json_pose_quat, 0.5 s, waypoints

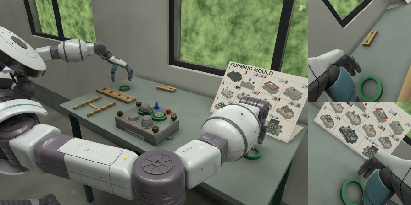R 848 -582 907, 0 0 -100, 99 12 0, 92, tips 21 2 153, 34 113 154, 10 114 155. L 837 404 935, 1 -1 -100, -93 38 -1, 91, tips 21 -2 153, 34 -114 155, 9 -114 155. Base. Camera 37 -964 1511, 56 70 -44, 78 -63 -3
{"right": {"position": [0.848, -0.582, 0.907], "rotation": [0.000, 0.663, 0.748, 0.000], "gripper": 0.092, "thumb": [0.021, 0.002, 0.153], "index": [0.034, 0.113, 0.154], "middle": [0.010, 0.114, 0.155]}, "left": {"position": [0.837, 0.404, 0.935], "rotation": [0.000, 0.558, -0.830, 0.006], "gripper": 0.091, "thumb": [0.021, -0.002, 0.153], "index": [0.034, -0.114, 0.155], "middle": [0.009, -0.114, 0.155]}, "base": [0.000, 0.000, 0.000]}

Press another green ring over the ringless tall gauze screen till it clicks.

{"right": {"position": [0.849, -0.580, 0.881], "rotation": [0.001, 0.663, 0.749, 0.000], "gripper": 0.091, "index": [0.034, 0.114, 0.154], "middle": [0.009, 0.115, 0.155]}, "left": {"position": [0.837, 0.404, 0.934], "gripper": 0.092}}
